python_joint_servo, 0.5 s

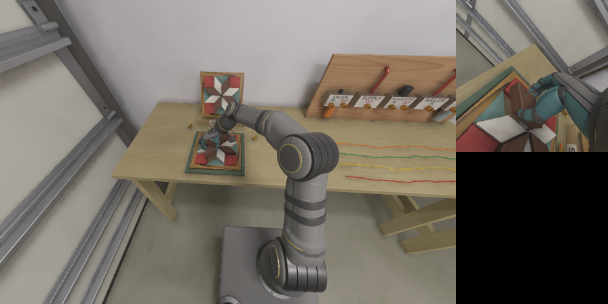R joints -1 30 26 86 26 54 -80, 469 264 946, 0 0 -100, 1 100 0, 35, tips 13 16 104, 18 64 105, 4 64 105. Torso joints 490. Base. Camera 17 163 1459, 65 3 -76, 5 -100 0
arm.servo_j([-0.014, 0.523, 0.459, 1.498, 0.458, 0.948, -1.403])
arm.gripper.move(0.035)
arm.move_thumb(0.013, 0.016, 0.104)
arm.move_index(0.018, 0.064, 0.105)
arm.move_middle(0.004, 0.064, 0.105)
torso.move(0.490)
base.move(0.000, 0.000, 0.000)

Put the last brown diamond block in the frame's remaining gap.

arm.servo_j([-0.009, 0.544, 0.462, 1.512, 0.458, 0.930, -1.433])
arm.gripper.move(0.020)
arm.move_thumb(0.014, 0.030, 0.102)
arm.move_index(0.018, 0.054, 0.104)
arm.move_middle(0.004, 0.058, 0.103)
